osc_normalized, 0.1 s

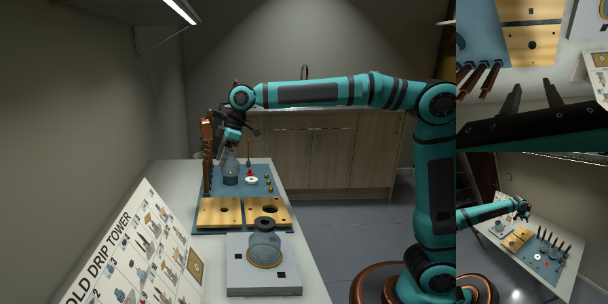R 801 55 221, 33 11 -94, -38 93 -2, 44. Camera 586 912 562, 20 -92 -33, -98 -21 -2

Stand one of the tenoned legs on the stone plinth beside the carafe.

[0.089, -0.115, 0.013, 0.017, -0.041, -0.043, 0.20]
